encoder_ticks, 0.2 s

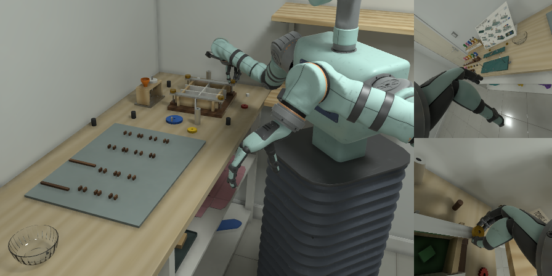R joints -20 42 70 77 52 -139 138, -56 -760 91, 0 1 -100, -95 -30 -1, 21, tips 13 22 104, 20 56 105, 5 55 105. L joints 72 88 -44 113 108 -93 73, 483 316 361, 0 0 -100, -100 0 0, 81, tips 13 10 103, 18 -89 104, 3 -90 105. Torso joints 293. Base. Camera 877 921 828, -38 -79 -48, -91 42 2
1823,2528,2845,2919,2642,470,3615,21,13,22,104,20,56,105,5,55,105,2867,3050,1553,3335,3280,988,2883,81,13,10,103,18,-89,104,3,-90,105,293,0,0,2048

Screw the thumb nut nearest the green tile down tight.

1824,2533,2843,2911,2643,472,3612,6,16,28,103,19,53,104,5,51,103,2868,3049,1552,3335,3280,987,2884,81,13,10,103,18,-89,104,3,-90,105,293,0,0,2048
